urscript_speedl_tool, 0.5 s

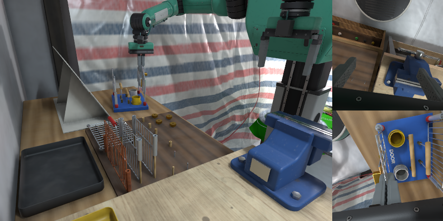R -115 213 1017, -1 100 1, -96 0 -27, 2. L 313 104 568, 0 100 0, 59 0 -81, 110. Base. Camera 387, 1 39 92, 100 -2 0

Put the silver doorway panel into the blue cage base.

speedl(in_tool([0.001, 0.000, 0.083, 0.00, 0.00, 0.00]), a=5) # right
rq_move(255) # right
speedl(in_tool([0.000, 0.000, 0.000, 0.00, 0.00, 0.00]), a=5) # left
rq_move(0) # left
set_base([0.000, 0.000, 0.000])
